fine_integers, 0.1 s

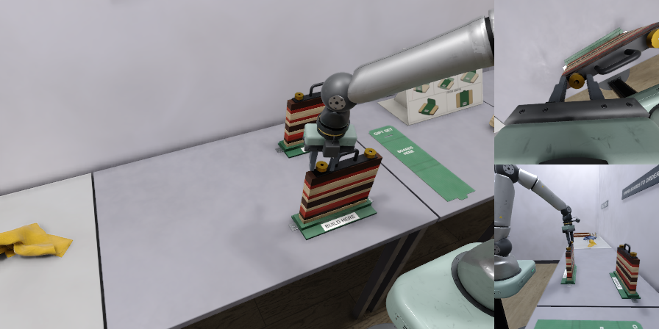R 406 230 228, 11 -5 -99, -42 -91 0, 38. Camera -69 631 777, 68 -28 -68, -39 -92 -1
40573,23021,22835,30401,-6668,1816,3815

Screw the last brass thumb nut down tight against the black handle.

40610,22950,22690,30643,-6728,414,3815
